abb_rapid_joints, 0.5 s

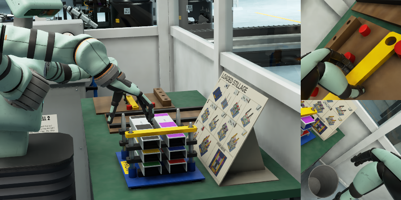R joints 63 146 -59 129 134 -47 17, 334 -444 280, -1 0 -100, 100 0 -1, 81, tips 13 -10 103, 18 89 104, 3 90 105. L joints 25 67 4 46 101 -68 -19, 477 680 22, 0 0 -100, -100 -4 0, 37, tips 13 -15 104, 17 -64 105, 3 -64 105. Torso joints 226. Base. Camera 197 -1641 648, 15 95 -26, 99 -17 -3
T_ROB_R: MoveAbsJ [63.0,145.7,-59.3,129.1,134.4,-47.0,17.2], vmax, fine, tool0;
T_ROB_R: g_MoveTo 80.6;
T_ROB_R: Set_thumb [12.6,-10.4,103.3];
T_ROB_R: Set_index [17.8,89.0,104.3];
T_ROB_R: Set_middle [3.4,89.6,105.3];
T_ROB_L: MoveAbsJ [24.9,66.9,4.3,46.2,100.8,-68.5,-19.5], vmax, fine, tool0;
T_ROB_L: g_MoveTo 36.5;
T_ROB_L: Set_thumb [12.6,-14.5,104.1];
T_ROB_L: Set_index [17.4,-63.7,105.4];
T_ROB_L: Set_middle [3.4,-63.6,105.3];
Set_torso [226.4];
Set_base [0.0,0.0,0.0];

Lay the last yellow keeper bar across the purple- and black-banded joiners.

T_ROB_L: MoveAbsJ [25.3,66.9,4.2,45.7,100.8,-68.6,-19.7], vmax, fine, tool0;
T_ROB_L: g_MoveTo 12.4;
T_ROB_L: Set_thumb [12.8,-19.2,104.1];
T_ROB_L: Set_index [17.4,-53.7,105.5];
T_ROB_L: Set_middle [3.4,-54.7,105.4];
Set_base [0.0,0.1,0.0];
